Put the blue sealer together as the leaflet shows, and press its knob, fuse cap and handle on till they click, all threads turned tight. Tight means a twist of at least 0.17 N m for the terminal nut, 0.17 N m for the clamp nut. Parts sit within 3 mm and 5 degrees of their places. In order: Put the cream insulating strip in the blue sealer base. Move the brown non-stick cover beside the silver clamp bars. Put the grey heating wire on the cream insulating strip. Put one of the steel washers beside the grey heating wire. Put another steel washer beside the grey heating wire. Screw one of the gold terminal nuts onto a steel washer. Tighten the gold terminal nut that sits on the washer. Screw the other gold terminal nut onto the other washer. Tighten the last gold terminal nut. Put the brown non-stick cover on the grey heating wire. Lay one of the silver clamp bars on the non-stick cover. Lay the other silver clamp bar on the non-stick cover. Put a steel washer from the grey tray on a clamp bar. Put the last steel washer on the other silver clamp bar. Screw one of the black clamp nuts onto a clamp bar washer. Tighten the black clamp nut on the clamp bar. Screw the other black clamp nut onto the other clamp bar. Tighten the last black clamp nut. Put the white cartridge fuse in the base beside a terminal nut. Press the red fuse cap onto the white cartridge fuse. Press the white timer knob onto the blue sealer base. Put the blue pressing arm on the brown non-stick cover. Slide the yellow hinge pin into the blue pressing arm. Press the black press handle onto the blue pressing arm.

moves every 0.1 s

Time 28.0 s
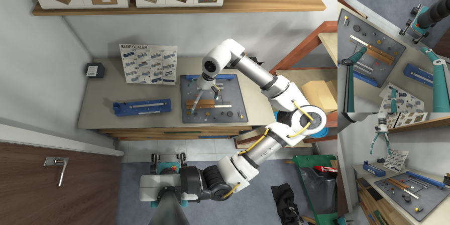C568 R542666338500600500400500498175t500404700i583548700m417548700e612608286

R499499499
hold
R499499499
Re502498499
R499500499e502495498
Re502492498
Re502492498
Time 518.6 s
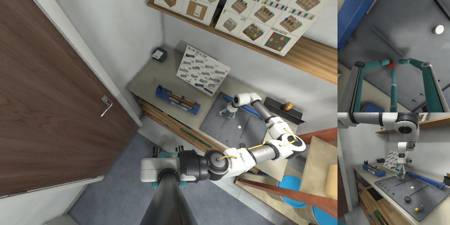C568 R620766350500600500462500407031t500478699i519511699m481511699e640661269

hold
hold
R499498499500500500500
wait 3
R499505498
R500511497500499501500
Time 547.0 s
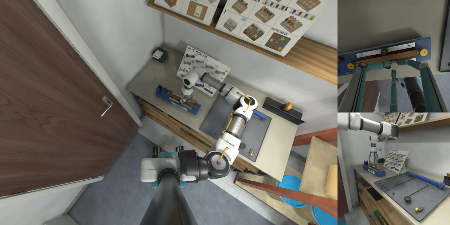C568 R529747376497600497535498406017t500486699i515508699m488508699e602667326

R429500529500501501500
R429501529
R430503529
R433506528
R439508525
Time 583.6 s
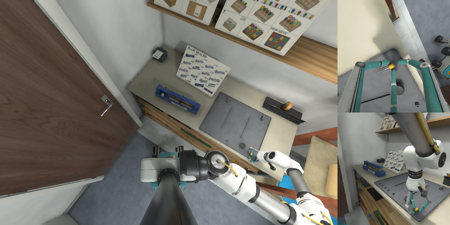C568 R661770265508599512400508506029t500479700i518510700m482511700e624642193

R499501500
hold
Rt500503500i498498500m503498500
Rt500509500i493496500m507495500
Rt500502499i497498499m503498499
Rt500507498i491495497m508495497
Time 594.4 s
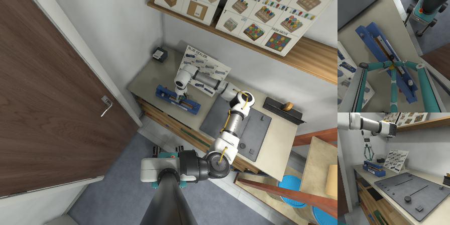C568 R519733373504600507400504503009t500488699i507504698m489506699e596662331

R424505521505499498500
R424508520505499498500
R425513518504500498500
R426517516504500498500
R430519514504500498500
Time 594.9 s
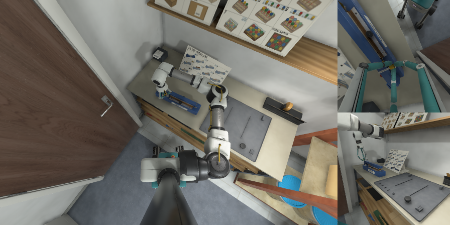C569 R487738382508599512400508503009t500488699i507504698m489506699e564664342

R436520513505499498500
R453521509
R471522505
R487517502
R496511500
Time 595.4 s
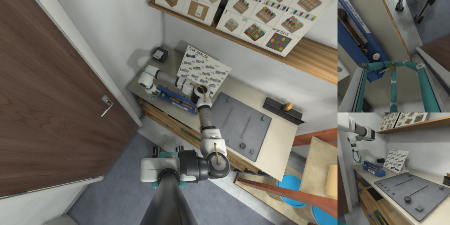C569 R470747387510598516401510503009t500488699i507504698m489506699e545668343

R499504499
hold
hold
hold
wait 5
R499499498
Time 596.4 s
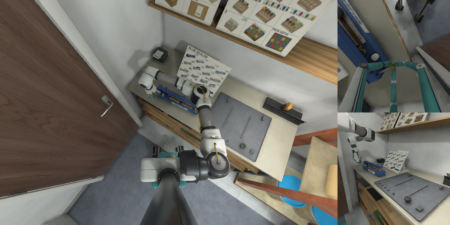C569 R469749387510598517400509502009t500488699i507504698m489506699e545669343

hold
hold
hold
R501498502499499500500
R502497505
R503497507499499500500
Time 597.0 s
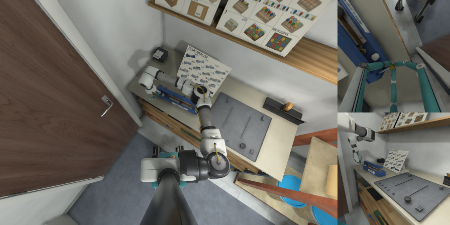C568 R469748387509598516400509502009t500488699i507504698m489506699e545669343

R503498506499499500500
R503499505
R502499504
R502499504
R501499503
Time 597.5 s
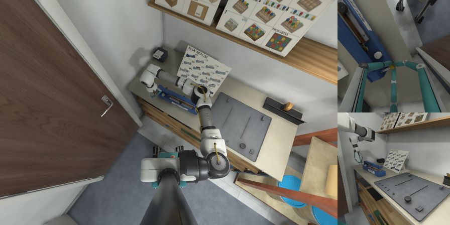C569 R471748390509598515400509501009t500488699i507504698m489506699e545669343

R501499502
hold
hold
hold
hold
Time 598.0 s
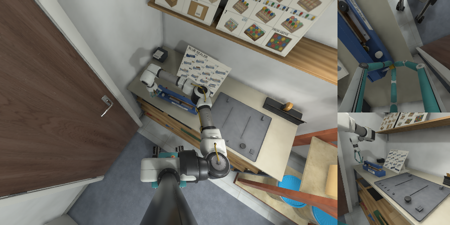C569 R471748391509598515400509501009t500488699i507504698m489506699e545669343

R501499503
R503499507
R505498510
R506498510
R506498511
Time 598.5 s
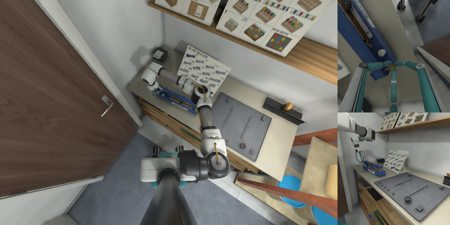C569 R473748394509598515400509501009t500488699i507504698m489507699e546668343

R506499511
R505499510
R504499509
R503499507
R502499505
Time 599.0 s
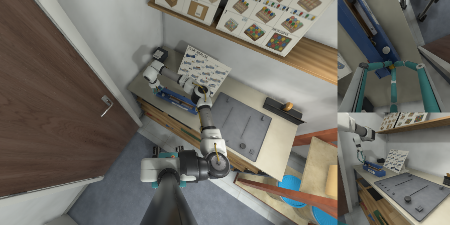C569 R475748398509598515400509501009t500488699i507504698m489507699e546668343

hold
hold
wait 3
Rt500502500i499500500m502497499
Rt500499500i499500500m500499500
Ri501500500m499500500
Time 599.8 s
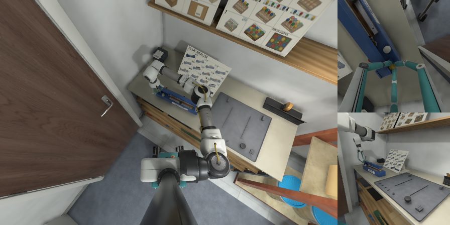C569 R476748399509598515400509501010t500487700i507504698m490508699e546668343

Rt500498500i502501500m498501500
Rt500498500i503502500m497501500
Ri502501500
Rm497500500
Rt500498500
R499498498t500496500i502501500m495501500
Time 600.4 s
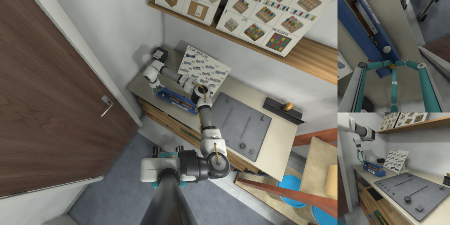C569 R476748399509598515400509501015t500485699i510505698m488509699e546668343

R498495495t500495500
R496488493m495500500
R495477490t500501500
R495475491t500502500i502501500m500499500
R496482493i503502501m502500500
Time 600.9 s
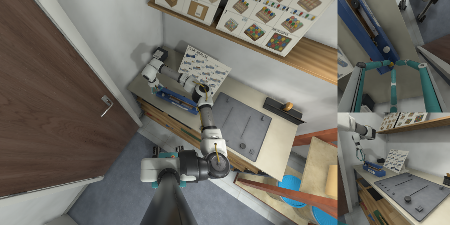C568 R475742396509598515400509501022t500482699i512507698m483510699e546665343

Ri503502501
Ri503502501
hold
Rt500499500
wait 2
R510493499t500494500i506503500m494503500
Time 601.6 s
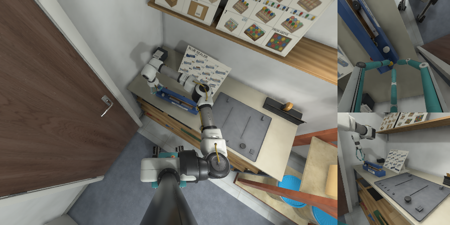C569 R474741396509598515400509501024t500481699i516509699m484510699e546665343

R522488498t500489500i510506500m490505500
R543489498499500500500t500487500i511507500m488506500
R559494496e558496495
R570499495498500501500e567497491
R574500494e568498487
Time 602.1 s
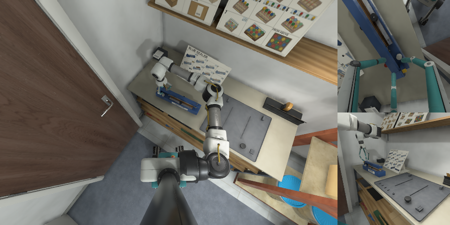C569 R493738395509599515400509500052t500467699i528517699m472516699e565663342

R574501491498500501500e567502482
R573501489498499500500
R572501487498499500500
R571501485498499500500
R571502483498500500500
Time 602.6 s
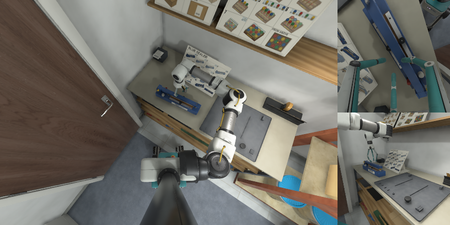C569 R524739391507599513400507499053t500467699i528517699m471516699e593663332

R571503480498500500500
R570504478498500501500
R569505475498500501500
R568506472498500500500
R567506470498500500500e546496451
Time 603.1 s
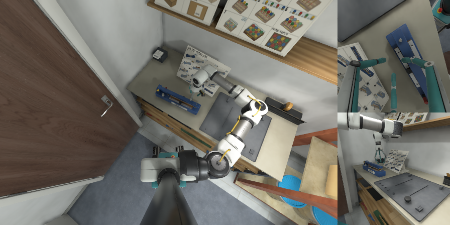C568 R554741381506599510400506499053t500467699i528517699m471516699e616663315

R566506467498499500500e543495448
R565506464498499501500e540494445
R563507462498499501500
R561508459498500501500
R559508457498500500500
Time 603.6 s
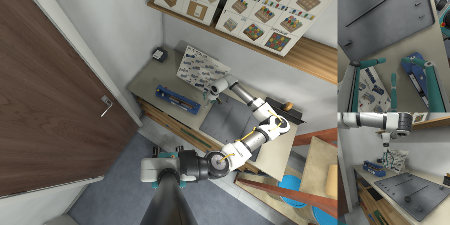C568 R579745368504600508400505498053t500467699i528517699m471516699e633661291

R557509455498500500500
R556509453498500500500
R554510450498500501500
R552509448498500501500
R550509446498499501500
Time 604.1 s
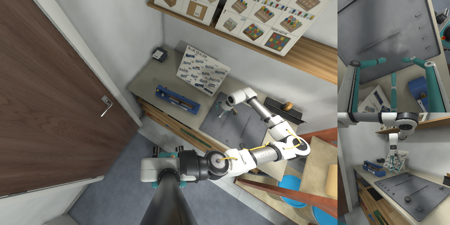C568 R606750346503600505400503498053t500467699i528517699m471516699e641657264

R548509445
R546509443498499500500e503484438
R544509440498500500500
R542508439498500501500
R539509438498500501500
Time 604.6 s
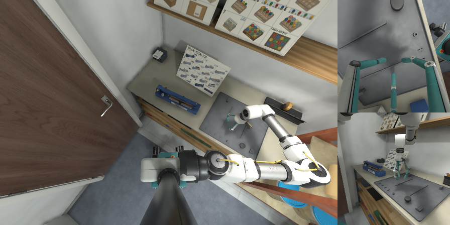C568 R626754321502600503400502496053t500467699i528517699m471516699e642649238

R538509437498500501500
R536508436e486484449
R535508435e484486450
R531507438499500500500e484489456
R528507444499499501500e485490463
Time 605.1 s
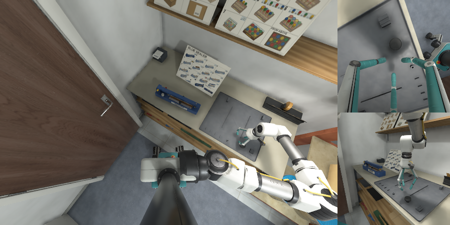C568 R642758294501600501400501496053t500467699i528517699m471516699e636642215

R520510459e490495477
R512513474499500500500e496500491
R505512488
R501508495
hold
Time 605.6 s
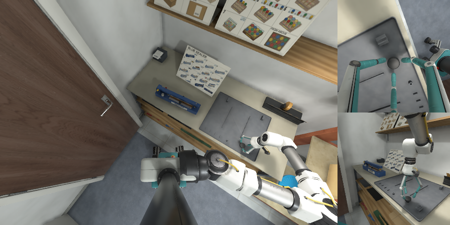C568 R648763283500600500400500496053t500467699i528517699m471516699e633640210

R499501500
hold
hold
hold
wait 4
R498498501
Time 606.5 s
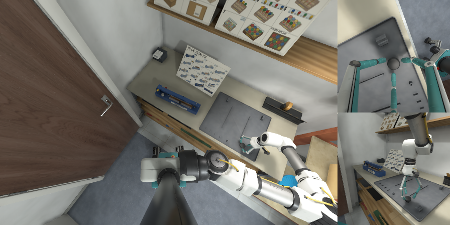C568 R648764283501600500400501496053t500467699i528517699m471516699e633641210

hold
hold
hold
R499507501
R499515502500499501500
R499516502
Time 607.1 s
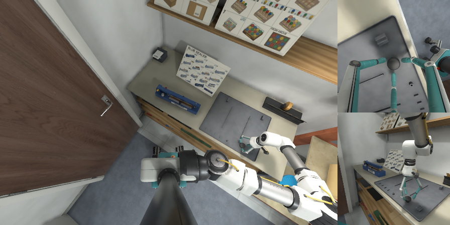C568 R648766283500600500400500496053t500467699i528517699m471516699e634641212

R499511502
hold
R499501500
hold
Rt500502500i498498500m502499500
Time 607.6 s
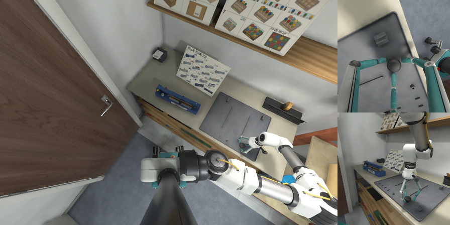C568 R648769284500600500400500495053t500467699i528517699m471516699e635642213

Rt500505500i496497500m504498500
hold
Rt500505500i496498500m504498500
Rt500504500i496498500m504498500
Rt500500501i499500500m500500501
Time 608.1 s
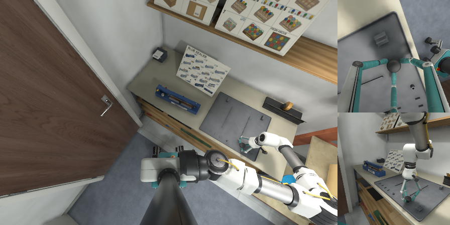C568 R648769284500600500400500495041t500473699i523514700m476514699e635642213

Rt500505498i492495497m507496498
R498499500t500512496i485491495m515491495
R498498500t500517495i480488493m520488493
R498495500t500515496
R499490500
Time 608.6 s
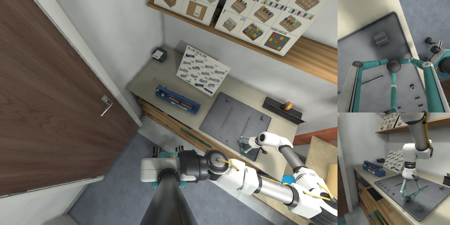C568 R647768284500600500400500495037t500475698i522513699m478513699e635642213

R499481500e497499494
R499476500m519489494e495498489
R498480500
R498488500
R499495500
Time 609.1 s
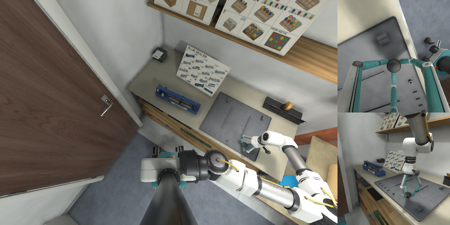C568 R647761284500600500400500495037t500475698i522513699m478513699e633640210

hold
hold
hold
R493495511
R486490524
R477484541
